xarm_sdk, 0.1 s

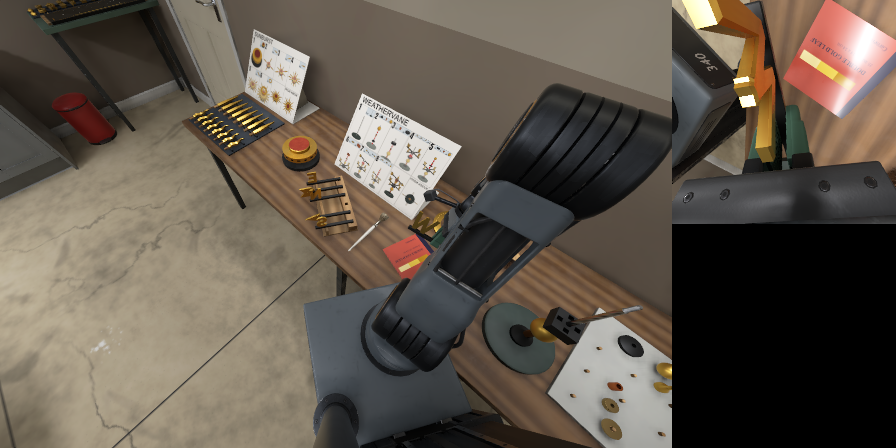R 252 -191 199, -10 40 -91, 76 -56 -32, 9. Base. Camera 8 151 786, 52 -12 -84, -22 -98 0
arm.set_servo_cartesian([252.2, -190.5, 199.2, -160.4, -14.5, 48.8])
arm.set_gripper_position(81)
base.move(0.0, 0.0, 0.0)

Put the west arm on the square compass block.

arm.set_servo_cartesian([201.6, -221.6, 210.4, -163.1, -12.0, 44.9])
arm.set_gripper_position(0)
base.move(0.3, 0.0, 0.0)
